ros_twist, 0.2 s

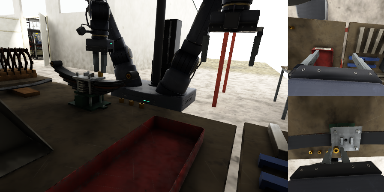R 391 -50 155, 0 -1 -100, 6 -100 1, 27. L 376 423 234, 0 0 -100, 0 100 0, 110. Base. Camera 914 484 258, -82 -49 -28, -53 85 5

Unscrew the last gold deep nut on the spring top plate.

right_twist: {linear: {x: 0.000, y: 0.001, z: -0.001}, angular: {x: 0.02, y: 0.01, z: -0.28}}
right_gripper: {position: 0.033}
left_twist: {linear: {x: 0.000, y: 0.000, z: 0.000}, angular: {x: 0.00, y: 0.00, z: 0.00}}
left_gripper: {position: 0.110}
cmd_vel: {linear: {x: 0.000, y: 0.000}, angular: {z: 0.00}}
